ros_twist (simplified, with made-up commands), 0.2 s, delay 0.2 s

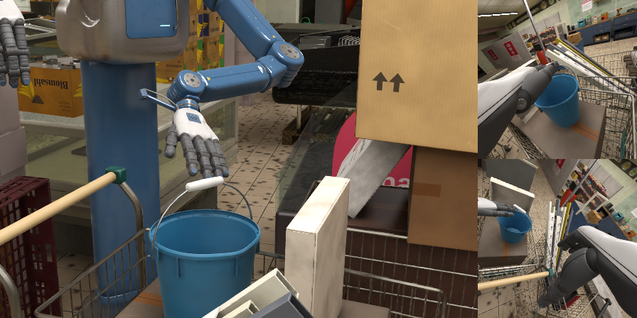R 581 -539 1360, 0 0 -100, 100 0 0, 136, tips 21 -15 175, 30 148 177, 6 149 178, -18 150 173, -40 147 146. L 744 -222 1089, 18 -34 -92, -97 11 -23, 42, tips 79 -147 106, 38 -204 137, 6 -218 145, -25 -206 138, -56 -171 126. Camera 1947 -837 1569, -80 53 -30, 55 84 1

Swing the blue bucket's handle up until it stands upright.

right_twist: {linear: {x: 0.000, y: 0.000, z: 0.000}, angular: {x: 0.00, y: 0.00, z: 0.00}}
right_gripper: {position: 0.136}
right_thumb: {thumb_x: 0.000, thumb_y: 0.000, thumb_z: 0.000}
right_index: {index_x: 0.000, index_y: 0.000, index_z: 0.000}
right_middle: {middle_x: 0.000, middle_y: 0.000, middle_z: 0.000}
right_ring: {ring_x: 0.000, ring_y: 0.000, ring_z: 0.000}
right_little: {little_x: 0.000, little_y: 0.000, little_z: 0.000}
left_twist: {linear: {x: -0.098, y: -0.004, z: 0.174}, angular: {x: 0.00, y: 0.00, z: 0.00}}
left_gripper: {position: 0.042}
left_thumb: {thumb_x: 0.000, thumb_y: 0.000, thumb_z: 0.000}
left_index: {index_x: 0.000, index_y: 0.000, index_z: 0.000}
left_middle: {middle_x: 0.000, middle_y: 0.000, middle_z: 0.000}
left_ring: {ring_x: 0.000, ring_y: 0.000, ring_z: 0.000}
left_little: {little_x: 0.000, little_y: 0.000, little_z: 0.000}
